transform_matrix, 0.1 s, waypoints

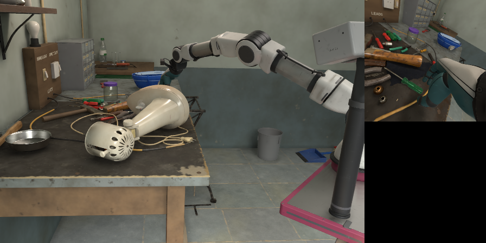R 1154 -121 106, 9 15 -98, 87 -50 0, 40, tips 15 19 124, 21 74 125, 4 74 125, -12 75 122. Camera 87 989 457, 62 -73 -30, -76 -65 3
matrix: 0.489 0.868 0.086 1.154 0.855 -0.497 0.151 -0.121 0.174 -0.001 -0.985 0.106; gripper: 0.040; thumb: 0.015 0.019 0.124; index: 0.021 0.074 0.125; middle: 0.004 0.074 0.125; ring: -0.012 0.075 0.122

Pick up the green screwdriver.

matrix: 0.489 0.868 0.086 1.190 0.855 -0.496 0.151 -0.116 0.174 0.000 -0.985 0.056; thumb: 0.015 0.018 0.123
